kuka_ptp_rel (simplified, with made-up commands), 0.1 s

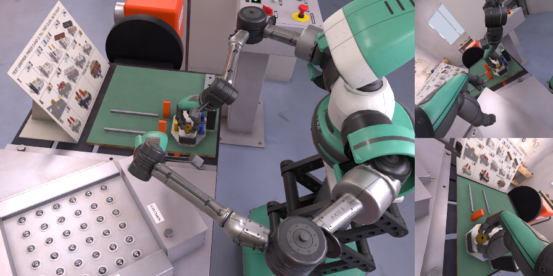R joints 99 36 -94 115 54 -102 114, 497 -100 90, 0 1 -100, 80 -61 -1, 19, tips 13 27 124, 24 61 126, 6 61 126, -9 41 58, -22 41 52. L joints 99 47 -83 81 130 -68 -60, 561 117 178, 1 -21 -98, -4 98 -21, 67, tips 15 -6 125, 24 -88 126, 6 -88 125, -10 -40 66, -21 -39 59. Torso joints 200. Base. Camera 480 752 951, -4 -68 -73, -100 -2 7

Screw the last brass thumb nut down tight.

R: PTP_REL {A1 -0.02, A2 -0.13, A3 -0.07, A4 -0.08, A5 -0.11, A6 -0.20, A7 0.20}
R: GRIP(22.6)
R: SET_thumb({thumb_x 0.0, thumb_y -1.0, thumb_z 0.1})
R: SET_index({index_x 0.2, index_y 1.0, index_z 0.2})
R: SET_middle({middle_x 0.0, middle_y 1.4, middle_z 0.2})
L: GRIP(67.6)
